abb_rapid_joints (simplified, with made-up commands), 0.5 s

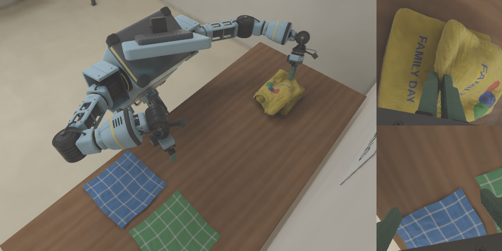R joints 137 62 -82 117 109 -97 -17, 443 -267 983, 3 14 -99, 97 -26 0, 109. L joints 125 68 -87 53 -63 87 -11, 572 562 899, 24 -44 -86, 0 -89 46, 7. Torso joints 318. Base. Camera 879 -669 1903, -39 47 -79, 74 67 4
T_ROB_R: MoveAbsJ [137.5,61.6,-82.2,117.2,108.6,-97.1,-16.5], v10, fine, tool0;
T_ROB_R: g_MoveTo 108.6;
T_ROB_L: MoveAbsJ [124.5,67.7,-86.7,53.3,-63.0,86.6,-10.8], v10, fine, tool0;
T_ROB_L: g_MoveTo 6.9;
Set_torso [318.1];
Set_base [0.0,0.0,0.0];

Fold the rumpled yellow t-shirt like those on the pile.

T_ROB_L: MoveAbsJ [122.3,66.4,-86.5,48.1,-61.7,86.7,-15.2], v50, fine, tool0;
